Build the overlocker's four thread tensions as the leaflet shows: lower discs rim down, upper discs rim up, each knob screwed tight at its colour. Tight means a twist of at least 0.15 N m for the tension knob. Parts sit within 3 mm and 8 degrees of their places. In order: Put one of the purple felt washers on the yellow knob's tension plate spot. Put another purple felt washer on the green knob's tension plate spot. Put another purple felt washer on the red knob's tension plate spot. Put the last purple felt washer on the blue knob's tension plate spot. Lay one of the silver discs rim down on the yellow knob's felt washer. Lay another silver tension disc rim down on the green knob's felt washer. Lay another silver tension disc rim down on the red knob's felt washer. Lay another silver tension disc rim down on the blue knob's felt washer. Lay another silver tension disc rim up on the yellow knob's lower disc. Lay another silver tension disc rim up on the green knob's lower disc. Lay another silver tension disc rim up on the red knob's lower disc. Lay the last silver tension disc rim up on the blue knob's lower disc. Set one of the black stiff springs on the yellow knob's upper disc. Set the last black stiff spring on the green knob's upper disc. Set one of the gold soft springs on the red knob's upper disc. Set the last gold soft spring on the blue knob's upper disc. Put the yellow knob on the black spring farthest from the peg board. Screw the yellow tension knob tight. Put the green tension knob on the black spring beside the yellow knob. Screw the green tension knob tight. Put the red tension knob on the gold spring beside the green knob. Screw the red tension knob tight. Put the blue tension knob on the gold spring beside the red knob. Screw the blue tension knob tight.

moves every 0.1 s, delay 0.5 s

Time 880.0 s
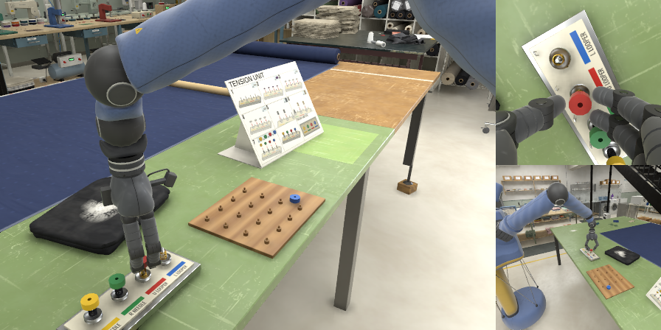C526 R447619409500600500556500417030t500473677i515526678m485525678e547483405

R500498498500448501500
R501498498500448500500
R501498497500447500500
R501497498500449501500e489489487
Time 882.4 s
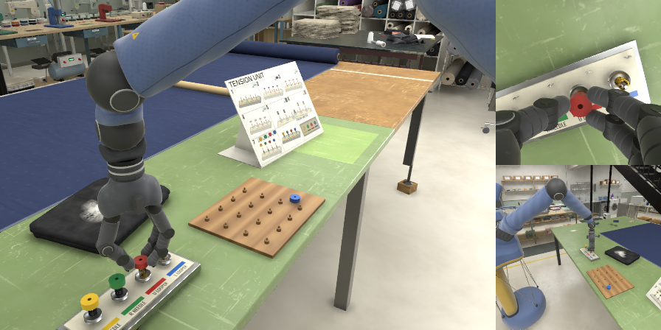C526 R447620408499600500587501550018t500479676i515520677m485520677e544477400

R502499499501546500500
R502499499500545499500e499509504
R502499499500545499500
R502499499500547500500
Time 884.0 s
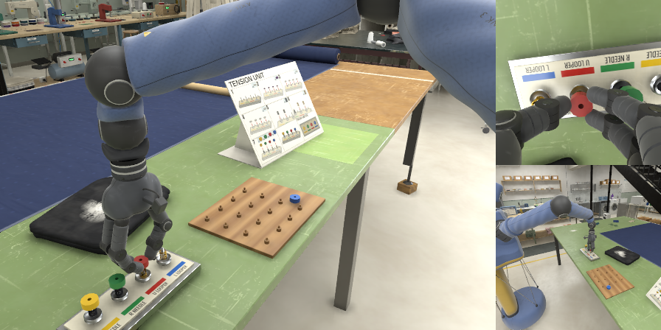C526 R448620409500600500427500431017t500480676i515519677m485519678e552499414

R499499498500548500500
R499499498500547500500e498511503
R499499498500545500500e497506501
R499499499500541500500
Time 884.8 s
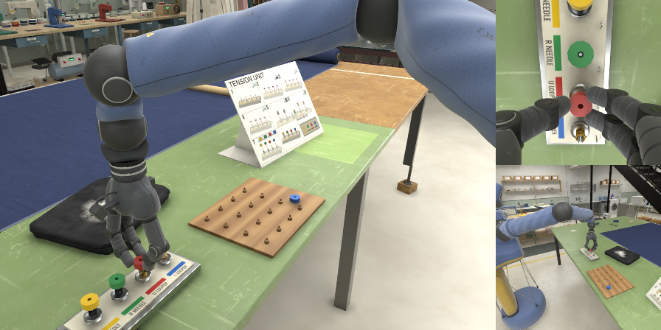C526 R448620408500600500422500563016t500480676i515518677m485519677e553507417

Rt500506498i500496499m500496499
R500498499t500502500i500499500m500499500
R500497499t500499500i500501500m500501500e498496498
R500496499t500498500i500502500m500502500e498490496
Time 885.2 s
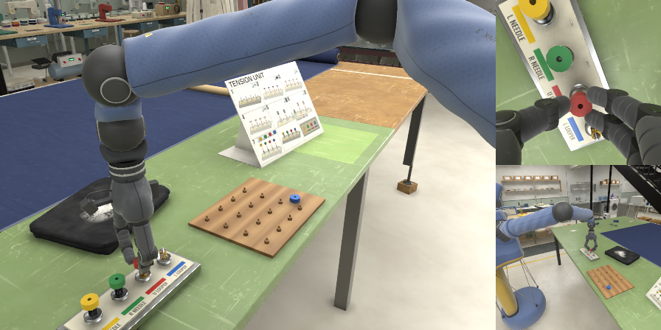C526 R448620408500600500446500584016t500480676i515518677m485519677e553507417

R500495499500496500500t500497500i500504500m500504500e498490496
R501495499500480500500t500497500i500504500m500504500
R502495499500462500500t500497500
R502497499500454501500i500502500m500502500e500498499
R501497500500453501500i500502500m500502500e500501500
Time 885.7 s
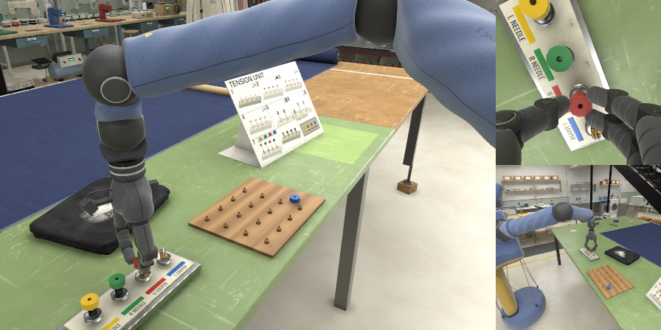C526 R448620408500600500446500584018t500479677i515519677m485519678e553506417

R502499500500455500500t500499499
R501498500500453500500
R501498499500451500500t500499500i500501501e496492496
R501497499500450500500
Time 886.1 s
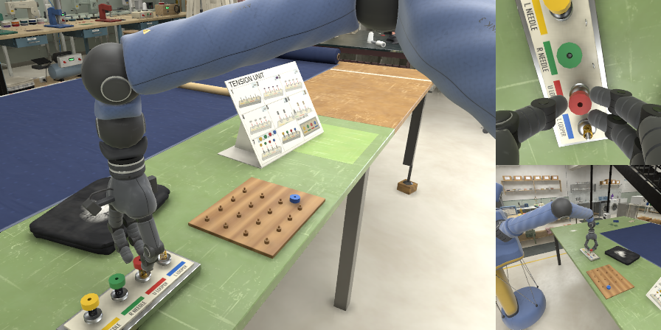C526 R448619408500600500424500565026t500475677i515523677m485523678e552501415

R501498500501450500500e496493496
R500499500500450501500
R500499499500450500500
R500498499500450500500
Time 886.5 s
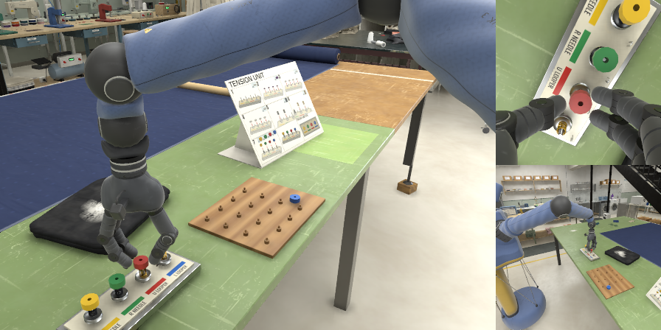C526 R448619408500600500400500502029t500474676i515525677m485525678e553498414

R500498498500450500500e494491494
R500498499500450501500
R500498499500451501500
R500498499501450500500
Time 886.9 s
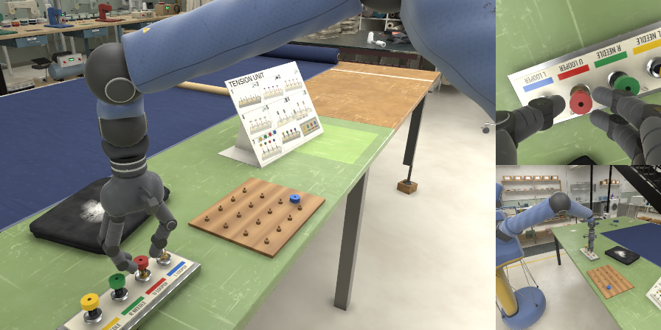C526 R448619409500600500425500433030t500473677i515525678m485525678e552494412

R499498499501450500500
R499498498500450500500e491491492
R499498498500449500500
R500498498500450501500
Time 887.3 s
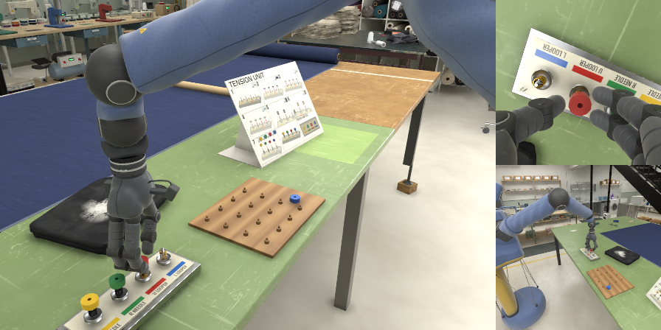C526 R448619409500600499490499400030t500473677i515525678m485525678e550489409

R500498498500449501500
R500498498500447500500
R500497497500448500500
R500498497500448500500e490489488
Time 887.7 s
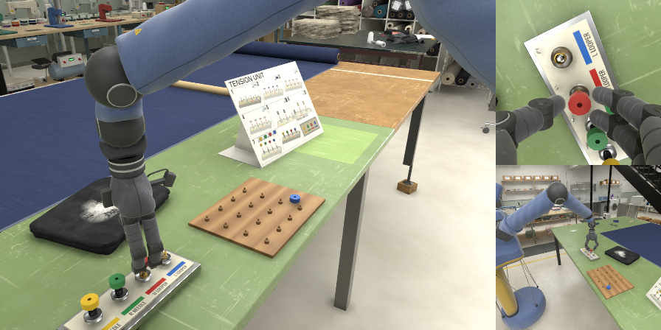C526 R447619409500600500560500420030t500473677i515525678m485525678e547482404

R501498498500448500500
R501498498500448501500
R501497498500448501500
R501498498500451500500
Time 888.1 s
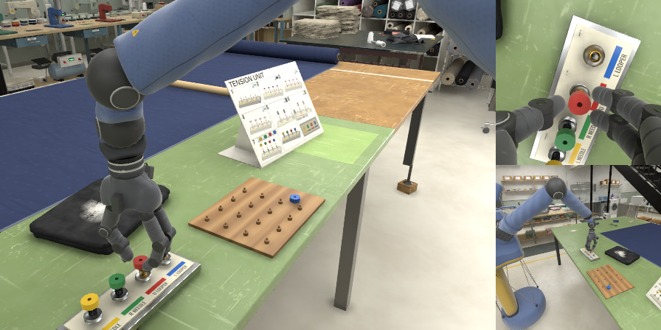C526 R447619408500600500599500484030t500473677i515525678m485525678e543475399

R501498499500451500500i500499500e491496492
R501499499500452500500t500503499i500497499m500498500e497503501
R502499500500452500500t500504500i500496500m500496500e499505504
R502500499500465500500t500505500i500494500m500496500e499506505
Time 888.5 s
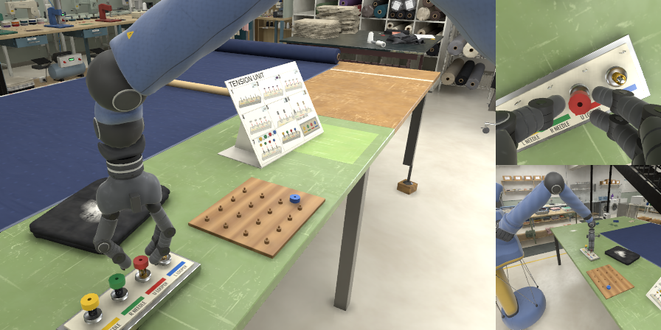C526 R447619408500600500582500558030t500473677i515525678m485525678e540468392

R501501498500485500500m500496500e500509508
R500501498500497500500t500501500i500499500m500499500e501512510
R500501499t500502499i500499499m500499499e502513511
R501501499500515500500t500505498i500497498m500497499e504515513
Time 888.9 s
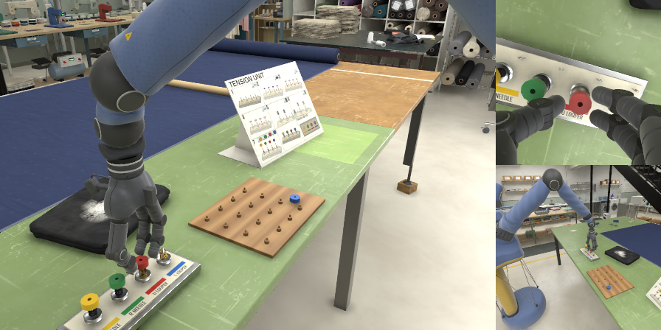C526 R447619408500600500522500598029t500473676i515525678m485525678e537465388

R500500499500536500500t500507497i500495498m500495498
R500500499500549500500
R499499499500552500500t500507498i500496499m500495499
R500499499500552500500
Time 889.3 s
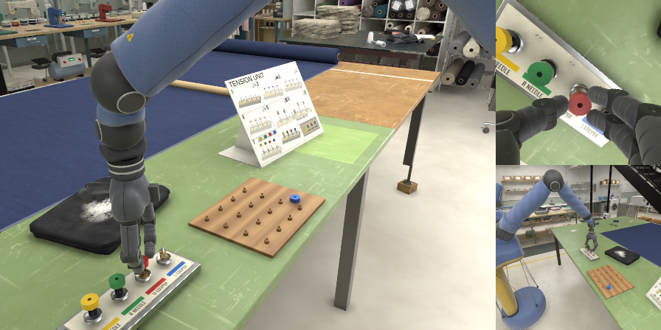C526 R447620408500600500491500600021t500477677i515520678m485521678e538467390

R500499499501552500500i500496499e506521516
R500499500501552500500
R500499499500551500500t500507498i500495499
R501499499500550500500
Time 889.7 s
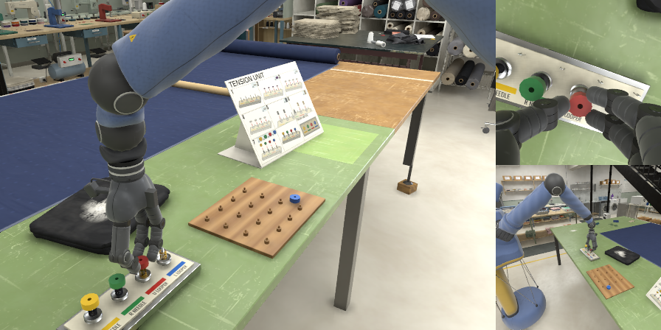C526 R447620408500600500535500594018t500479675i515518677m485520677e541472395

R501499500500551500500e504520513
R502499500500551500500
R502499500500549500500
R502499499500547499500
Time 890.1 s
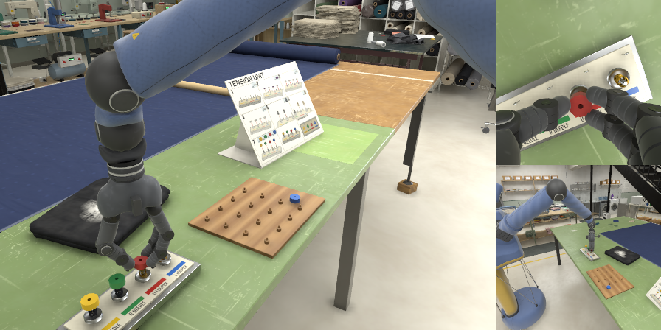C526 R447620408500600500590500543017t500479676i515518677m485519677e545479402

R502499499500544499500
R502499499500544500500
R502499499500547500500
R502499499500548500500
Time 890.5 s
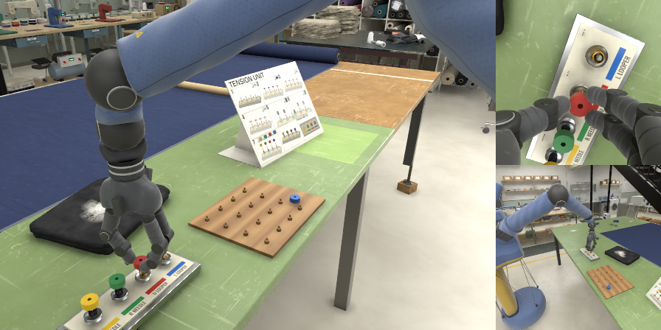C526 R447620408499600500595501470017t500479676i515518677m485519677e548486407

R502499499500549500500
R502499498500550500500
R502499498500550499500e501515507
R502499498500550499500
